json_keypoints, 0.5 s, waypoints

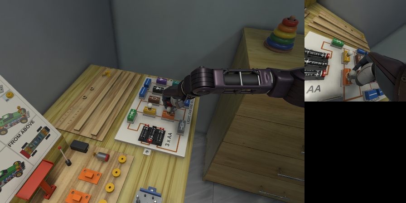R 499 -616 72, 1 0 -100, 46 -89 0, 9, tips 14 25 105, 13 54 106, 5 38 59, -9 35 53, -18 34 47. Base. Camera 679 -171 568, -18 -69 -70, -97 23 2
{"arm": {"points": [498.7, -616.7, 191.7, 492.7, -603.8, 71.7, 505.9, -629.1, 71.7], "thumb": [14.1, 24.7, 105.2], "index": [12.6, 54.2, 106.4], "middle": [5.1, 37.5, 59.1], "ring": [-8.6, 34.7, 52.5], "little": [-18.3, 33.7, 46.8]}, "base": [0.0, 0.0, 0.000]}

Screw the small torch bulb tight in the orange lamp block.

{"arm": {"points": [498.5, -617.4, 190.9, 493.9, -607.1, 70.9, 504.3, -627.1, 70.9], "thumb": [0.3, 29.5, 104.5], "index": [26.2, 49.3, 105.7], "middle": [5.1, 37.4, 58.6], "ring": [-8.7, 34.7, 52.3], "little": [-18.0, 33.7, 46.8]}, "base": [0.2, -0.1, 0.000]}
